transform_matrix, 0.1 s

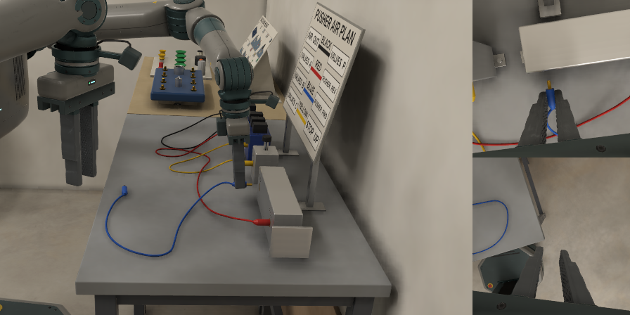R 439 -435 228, 0 0 -100, -29 -96 0, 28. L 680 -36 54, 12 1 -99, 15 -99 0, 13. Base. Camera 711 -1226 604, -3 92 -38, 100 7 7
right matrix: 0.956 -0.293 0.002 0.439 -0.293 -0.956 -0.001 -0.435 0.002 0.001 -1.000 0.228; gripper: 0.028
left matrix: 0.981 0.151 0.121 0.680 0.150 -0.989 0.015 -0.036 0.122 0.004 -0.993 0.054; gripper: 0.013
base: 0.000 0.000 0.000

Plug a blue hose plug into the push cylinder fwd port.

left matrix: 0.981 0.151 0.125 0.692 0.150 -0.988 0.019 -0.043 0.126 0.000 -0.992 0.053; gripper: 0.000
